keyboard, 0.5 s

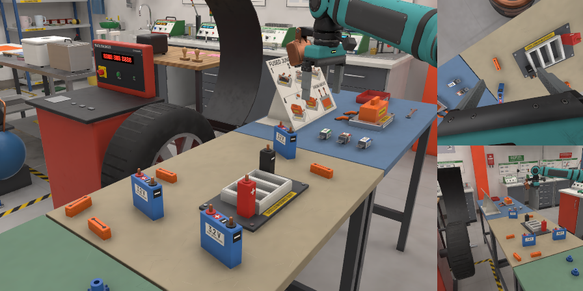R 270 248 997, 0 100 0, -81 0 -59, 110. Camera 528, 0 37 93, 100 0 0

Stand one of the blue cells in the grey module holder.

> a15 f15 w80 e5 x40
